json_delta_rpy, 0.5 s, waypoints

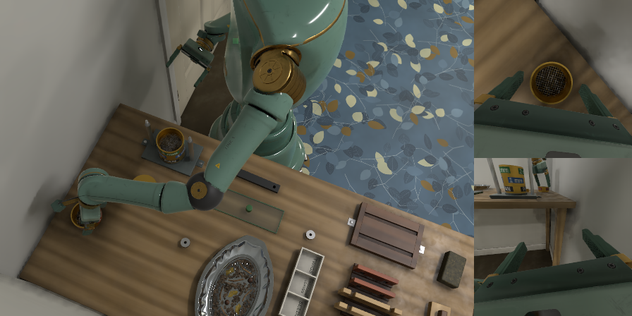R 291 -110 768, 63 76 -13, 76 -59 26, 110. L 608 393 846, 36 2 -93, 9 -100 1, 110. Base. Camera 282 776 2083, -10 -38 -92, -99 12 6

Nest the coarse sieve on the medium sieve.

{"right": {"rotation": {"roll": 0.0, "pitch": 0.2, "yaw": 0.0}}, "left": {"position": {"x": 0.4, "y": 1.4, "z": -21.1}, "rotation": {"roll": 0.0, "pitch": -0.1, "yaw": 0.0}}, "base": {"forward": 0.1, "left": 0.0, "turn_left": 0.0}}
